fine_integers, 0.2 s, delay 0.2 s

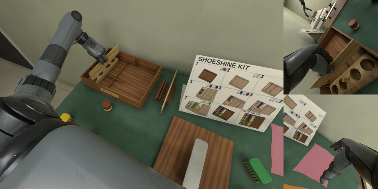R 461 -520 248, 0 0 -100, 100 0 0, 96, tips 17 -13 122, 29 106 123, 6 107 125, -18 107 121. L 517 512 133, 28 1 -96, 2 100 1, 0, tips 17 -37 123, 24 -54 124, 6 -53 124, -14 -43 56. Base. Head 29 56. Camera 113 34 662, 49 27 -83, 48 -88 0
46133,-52000,24813,-22209,-22214,4,9600,1685,-1264,12196,2906,10597,12349,560,10689,12459,-1797,10680,12108,51706,51203,13332,349,28585,146,0,1693,-3726,12281,2410,-5388,12438,560,-5327,12390,-1358,-4302,5623,0,0,0,4981,9781

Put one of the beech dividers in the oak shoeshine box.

46120,-52025,24804,-22209,-22213,0,9600,1683,-1258,12197,2905,10593,12351,560,10686,12460,-1797,10676,12109,51722,51212,11966,356,28663,88,0,2129,-6524,10983,2315,-3761,11697,560,-3968,11610,-1347,-4306,5615,0,0,-1,4977,9781
